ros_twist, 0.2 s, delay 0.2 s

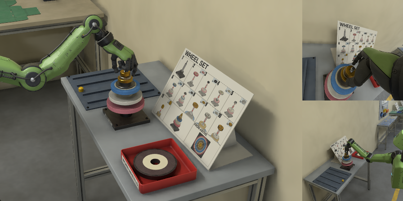R 638 -489 205, 12 7 -99, 47 -88 0, 34, tips 14 12 124, 15 80 125, 7 43 73, -10 40 65. Base. Camera -304 -1609 930, 60 62 -50, 73 -69 2

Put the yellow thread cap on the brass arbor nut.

twist: {linear: {x: 0.009, y: 0.033, z: 0.124}, angular: {x: -0.03, y: 0.03, z: 0.28}}
gripper: {position: 0.034}
thumb: {thumb_x: 0.000, thumb_y: 0.000, thumb_z: 0.000}
index: {index_x: 0.000, index_y: 0.000, index_z: 0.000}
middle: {middle_x: 0.000, middle_y: 0.000, middle_z: 0.000}
ring: {ring_x: 0.000, ring_y: 0.000, ring_z: 0.000}
cmd_vel: {linear: {x: 0.000, y: 0.000}, angular: {z: 0.00}}
